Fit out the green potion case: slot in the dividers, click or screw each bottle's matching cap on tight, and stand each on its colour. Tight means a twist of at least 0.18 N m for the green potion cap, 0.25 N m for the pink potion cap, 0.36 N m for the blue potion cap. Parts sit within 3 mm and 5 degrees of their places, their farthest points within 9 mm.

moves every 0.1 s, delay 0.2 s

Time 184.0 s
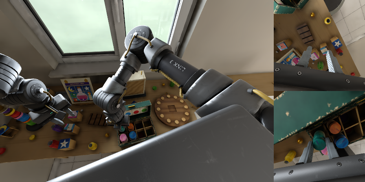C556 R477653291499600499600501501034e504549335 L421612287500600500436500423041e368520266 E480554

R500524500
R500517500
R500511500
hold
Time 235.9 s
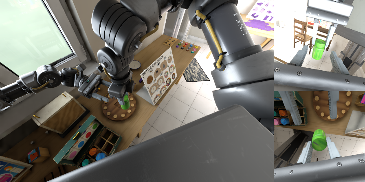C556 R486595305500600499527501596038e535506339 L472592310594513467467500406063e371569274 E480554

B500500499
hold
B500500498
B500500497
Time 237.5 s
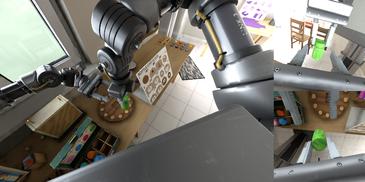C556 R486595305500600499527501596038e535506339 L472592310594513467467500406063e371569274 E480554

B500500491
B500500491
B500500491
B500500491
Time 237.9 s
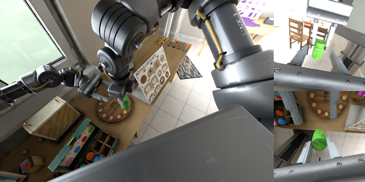C556 R486595305500600499527501596038e535506339 L472592310594513467467500406063e371569274 E480554

B500500491
B500500492
B500500492
B500500492
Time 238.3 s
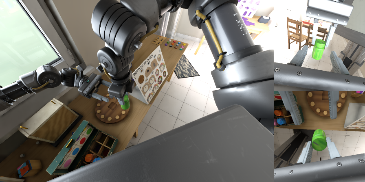C556 R486595305500600499527501596038e534506339 L472592310594513467467500406063e371569273 E480554

B500500492
B500500492
B500500492
B500500493
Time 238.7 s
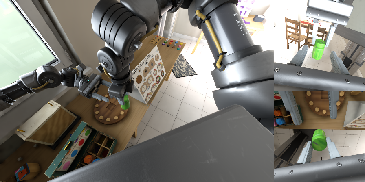C556 R486595305500600499527501596038e535506339 L472592310594513467467500406063e371569274 E480554

B500500494
B500500495
B500500495
B500500496
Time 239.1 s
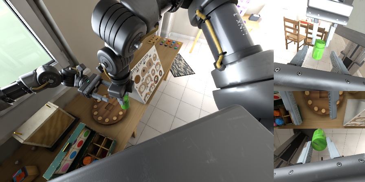C556 R486595305500600499527501596038e534506339 L472592310594513467467500406063e371569274 E480554

B500500496
B500500497
B500500497
hold
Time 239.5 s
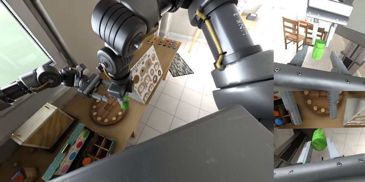C556 R486595305500600499527501596038e535506339 L472592310594513467467500406063e371569274 E480554

hold
hold
B500500499
hold
B500500498
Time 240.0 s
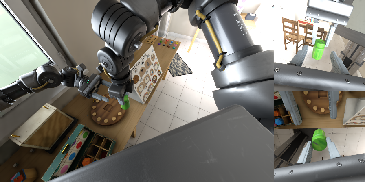C556 R486595305500600499527501596038e535506339 L472592310594513467467500406063e371569274 E480554

B500500497
B500500496
B500500496
B500500495
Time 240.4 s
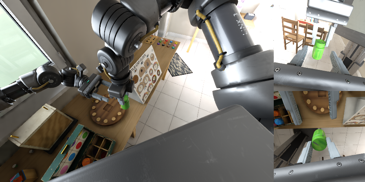C556 R486595305500600499527501596038e535506339 L472592310594513467467500406063e371569274 E480554

B500500495
B500500494
B500500494
B500500493
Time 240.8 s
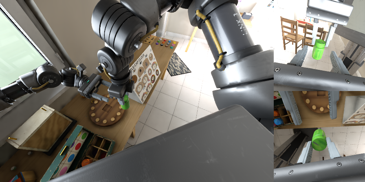C556 R486595305500600499527501596038e534506339 L472592310594513467467500406063e371569274 E480554

B500500493
B500500492
B500500492
B500500491
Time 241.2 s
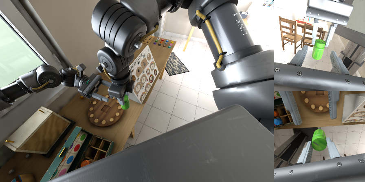C556 R486595305500600499527501596038e535506339 L472592310594513467467500406063e371569274 E480554

B500500491
B500500491
B500500492
B500500492
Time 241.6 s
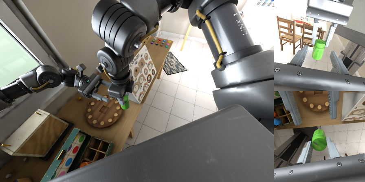C556 R486595305500600499527501596038e535506339 L472592310594513467467500406063e371569274 E480554

B500500491
B500500491
B500500491
B500500492
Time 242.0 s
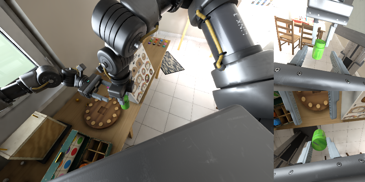C556 R486595305500600499527501596038e534506339 L472592310594513467467500406063e371569273 E480554

B500500492
B500500492
B500500492
B500500493
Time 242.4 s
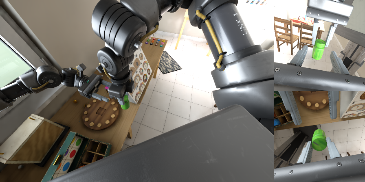C556 R486595305500600499527501596038e534506339 L472592310594513467467500406063e371569273 E480554

B500500493
B500500494
B500500494
B500500495
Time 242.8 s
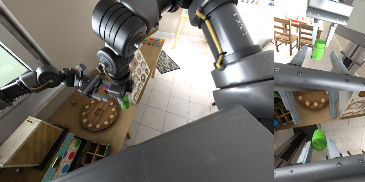C556 R486595305500600499527501596038e535506339 L472592310594513467467500406063e371569274 E480554

B500500495
B500500497
B500500497
B500500498
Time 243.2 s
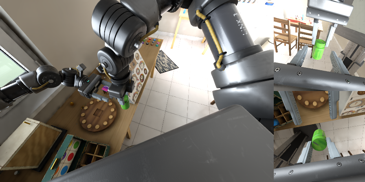C556 R486595305500600499527501596038e535506339 L472592310594513467467500406063e371569274 E480554

B500500498
hold
hold
hold
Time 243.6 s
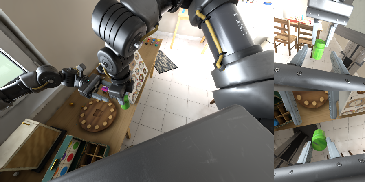C556 R486595305500600499527501596038e535506339 L472592310594513467467500406063e371569274 E480554

B500500499
B500500498
B500500497
B500500496
B500500496
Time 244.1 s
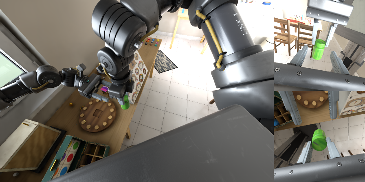C556 R486595305500600499527501596038e535506339 L472592310594513467467500406063e371569274 E480554

B500500495
B500500494
B500500494
B500500494
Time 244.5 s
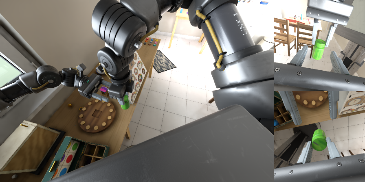C556 R486595305500600499527501596038e534506339 L472592310594513467467500406063e371569274 E480554

B500500493
B500500492
B500500492
B500500492
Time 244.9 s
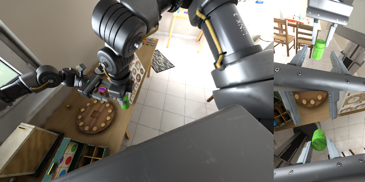C556 R486595305500600499527501596038e535506339 L472592310594513467467500406063e371569274 E480554

B500500492
B500500492
B500500491
B500500491
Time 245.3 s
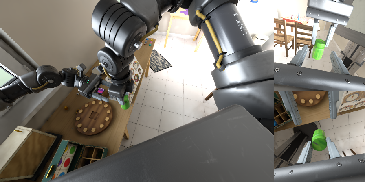C556 R486595305500600499527501596038e534506339 L472592310594513467467500406063e371569274 E480554

B500500491
B500500491
B500500491
B500500492
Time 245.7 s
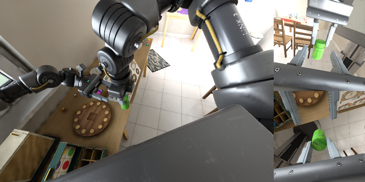C556 R486595305500600499527501596038e534506339 L472592310594513467467500406063e371569273 E480554

B500500492
B500500492
B500500492
B500500492
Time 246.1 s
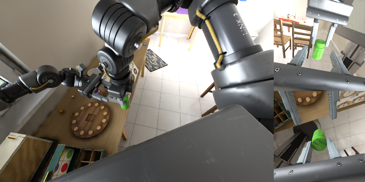C556 R486595305500600499527501596038e534506339 L472592310594513467467500406063e371569273 E480554

B500500493
B500500493
B500500494
B500500495
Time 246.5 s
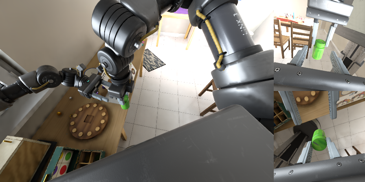C556 R486595305500600499527501596038e534506339 L472592310594513467467500406063e371569274 E480554

B500500495
B500500495
B500500496
B500500498
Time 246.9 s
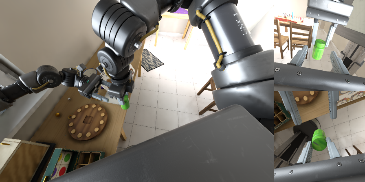C556 R486595305500600499527501596038e534506339 L472592310594513467467500406063e371569274 E480554

B500500498
hold
hold
B500500499
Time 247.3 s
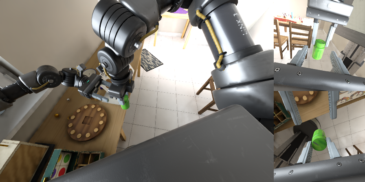C556 R486595305500600499527501596038e535506339 L472592310594513467467500406063e371569274 E480554

B500500497
B500500494
B500500492
B500500489
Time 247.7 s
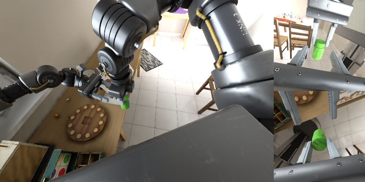C556 R486595305500600499527501596038e534506339 L472592310594513467467500406063e371569274 E480554

B500500486
B500500483
B500500481
B500500479
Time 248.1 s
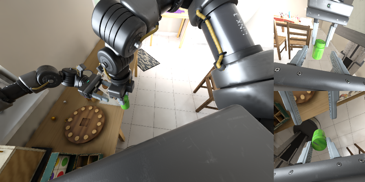C556 R486595305500600499527501596038e535506339 L472592310594513467467500406063e371569274 E480554

R501500500 B500500478
B500500477
B500500475
B500500473
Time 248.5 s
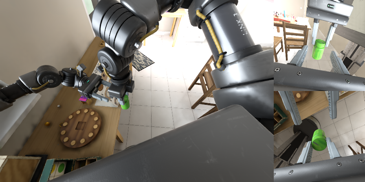C556 R486595305500600499527501596038e534506339 L472592310594513467467500406063e371569273 E480554

B500500472
B500500473
B500500472
B500500472
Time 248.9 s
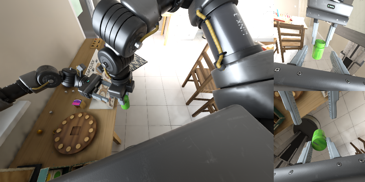C556 R486595305500600499527501596038e533506339 L472592310594513467467500406063e371569272 E480554

B500500472
B500500473
B500500474
B500500476
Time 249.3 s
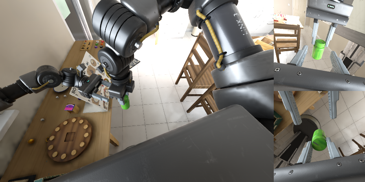C556 R486595305500600499527501596038e533506339 L472592310594513467467500406063e371569272 E480554

B500500477
L500500500 B500500478
B500500480
B500500483
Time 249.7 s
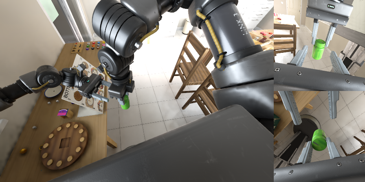C556 R486595305500600499527501596038e535506339 L472592310594513467467500406063e371569274 E480554

B500500485
B500500488
B500500490
B500500493
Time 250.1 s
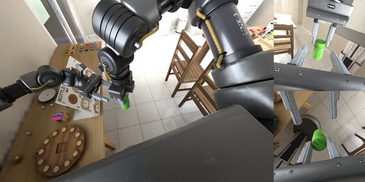C556 R486595305500600499527501596038e535506339 L472592310594513467467499406063e371569274 E480554

B500500496
hold
hold
hold
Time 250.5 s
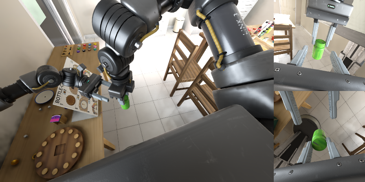C556 R486595305500600499527501596038e535506339 L472592310594513467467499406063e371569274 E480554

B499500500
B498500500
B498500500
L500499499 B497500500
B497500500
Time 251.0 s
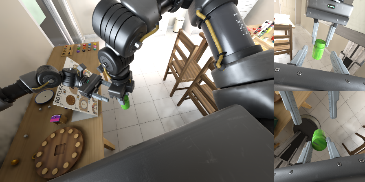C556 R486595305500600499527501596038e535506339 L472592310594513467467500406063e371569274 E480554

B497500500
L500500500 B497500500
B496500500
B496500500
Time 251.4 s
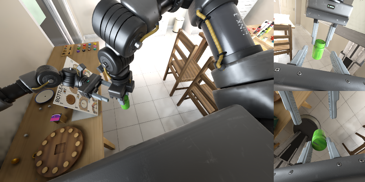C556 R486595305500600499527501596038e535506339 L472592310594513467467500406063e371569274 E480554

B495500500
B495500500
B495500500
B495500500
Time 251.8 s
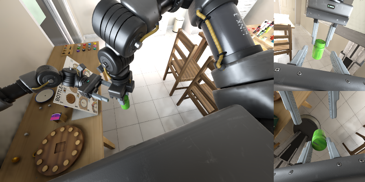C556 R486595305500600499527501596038e535506339 L472592310594513467467499406063e371569274 E480554

B495500500
B495500500
B495500500
B494500500
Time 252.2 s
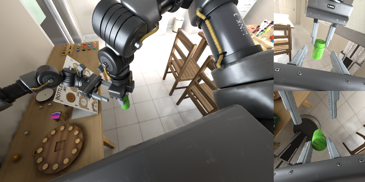C556 R486595305500600499527501596038e535506339 L472592310594513467467500406063e371569274 E480554

B494500500
B495500500
B495500500
B495500500
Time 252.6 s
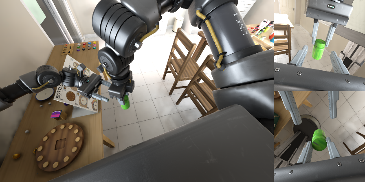C556 R486595305500600499527501596038e535506339 L472592310594513467467500406063e371569274 E480554

B495500500
B495500500
B495500500
B496500500
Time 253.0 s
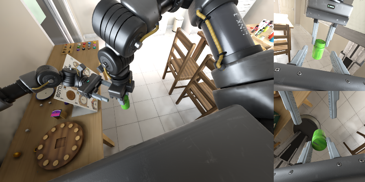C556 R486595305500600499527501596038e535506339 L472592310594513467467500406063e371569274 E480554

B496500500
B496500500
B496500500
B497500500
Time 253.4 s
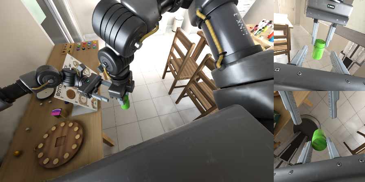C556 R486595305500600499527501596038e535506339 L472592310594513467467499406063e371569274 E480554

B497500500
hold
B498500500
hold
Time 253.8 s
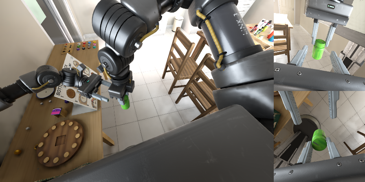C556 R486595305500600499527501596038e535506339 L472592310594513467467500406063e371569274 E480554

hold
B499500500
hold
hold
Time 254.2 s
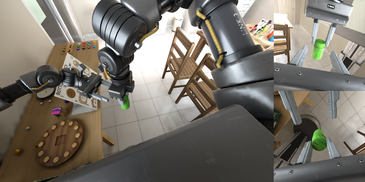C556 R486595305500600499527501596038e535506339 L472592310594513467467500406063e371569274 E480554

hold
B499500500
hold
B498500500
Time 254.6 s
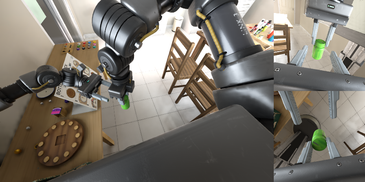C556 R486595305500600499527501596038e535506339 L472592310594513467467500406063e371569274 E480554

B497500500
B497500500
B497500500
B496500500
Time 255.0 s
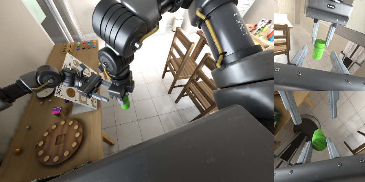C556 R486595305500600499527501596038e535506339 L472592310594513467467499406063e371569274 E480554

B496500500
B496500500
B496500500
B495500500
